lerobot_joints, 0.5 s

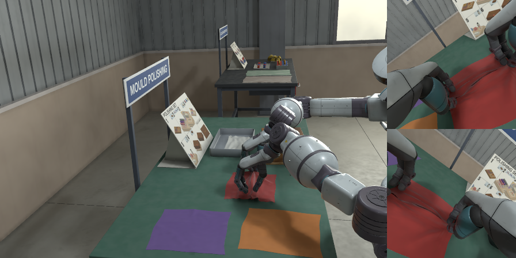R joints 117 31 -78 115 49 -94 77, 732 17 39, 1 -1 -100, 100 0 1, 0, tips 22 51 152, 29 68 154, 6 66 153. L joints 110 58 -69 122 53 -82 62, 729 210 44, 3 0 -100, -100 0 -3, 16, tips 21 -41 152, 31 -79 155, 5 -77 154. Torso joints 291. Base. Camera 627 1549 733, 22 -92 -31, -98 -21 -6
{"right_j1.pos": 116.5, "right_j2.pos": 31.1, "right_j3.pos": -77.8, "right_j4.pos": 114.5, "right_j5.pos": 48.8, "right_j6.pos": -93.7, "right_j7.pos": 77.4, "right_grip.pos": 0, "right_thumb_x.pos": 21.7, "right_thumb_y.pos": 50.9, "right_thumb_z.pos": 151.7, "right_index_x.pos": 29.3, "right_index_y.pos": 67.9, "right_index_z.pos": 154.0, "right_middle_x.pos": 5.6, "right_middle_y.pos": 65.6, "right_middle_z.pos": 152.7, "left_j1.pos": 109.9, "left_j2.pos": 57.8, "left_j3.pos": -69.2, "left_j4.pos": 121.9, "left_j5.pos": 52.6, "left_j6.pos": -81.9, "left_j7.pos": 61.7, "left_grip.pos": 13, "left_thumb_x.pos": 20.8, "left_thumb_y.pos": -41.4, "left_thumb_z.pos": 151.6, "left_index_x.pos": 30.8, "left_index_y.pos": -78.7, "left_index_z.pos": 155.1, "left_middle_x.pos": 5.2, "left_middle_y.pos": -76.9, "left_middle_z.pos": 154.5, "t1.pos": 290.8, "forward.pos": 0.0, "left.pos": 0.0, "turn_left.pos": 0.0}

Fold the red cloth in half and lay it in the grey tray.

{"right_j1.pos": 116.0, "right_j2.pos": 31.1, "right_j3.pos": -78.1, "right_j4.pos": 114.5, "right_j5.pos": 48.2, "right_j6.pos": -93.4, "right_j7.pos": 77.5, "right_grip.pos": 0, "right_thumb_x.pos": 24.2, "right_thumb_y.pos": 69.3, "right_thumb_z.pos": 144.5, "right_index_x.pos": 29.2, "right_index_y.pos": 54.3, "right_index_z.pos": 148.7, "right_middle_x.pos": 6.0, "right_middle_y.pos": 61.5, "right_middle_z.pos": 150.8, "left_j1.pos": 107.6, "left_j2.pos": 60.6, "left_j3.pos": -69.1, "left_j4.pos": 127.1, "left_j5.pos": 45.1, "left_j6.pos": -79.2, "left_j7.pos": 65.5, "left_grip.pos": 40, "left_thumb_x.pos": 20.7, "left_thumb_y.pos": -23.4, "left_thumb_z.pos": 152.8, "left_index_x.pos": 30.2, "left_index_y.pos": -92.6, "left_index_z.pos": 154.8, "left_middle_x.pos": 5.2, "left_middle_y.pos": -91.2, "left_middle_z.pos": 154.8, "t1.pos": 290.8, "forward.pos": 0.0, "left.pos": -0.1, "turn_left.pos": 0.0}
